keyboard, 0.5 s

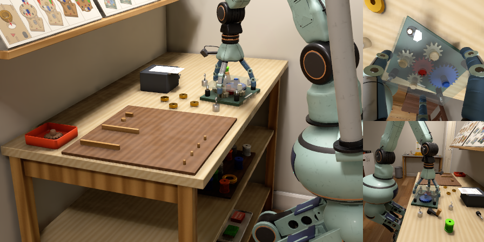R 163 504 1673, 1 100 -1, 51 0 86, 142, tips 0 -77 148, 76 42 143, -73 41 145. Base. Camera 554, 0 36 93, 100 1 0

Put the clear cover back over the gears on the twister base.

> f12 x8 index 0 1 0
